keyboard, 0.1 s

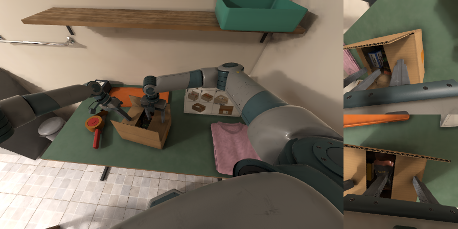R -96 629 454, 0 100 0, 96 0 -29, 80. L -266 631 457, 46 89 -3, -84 44 31, 0. Base. Head -22 52. Camera 1563, 0 79 61, 100 0 0

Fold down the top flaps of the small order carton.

R> a11 w6 z34
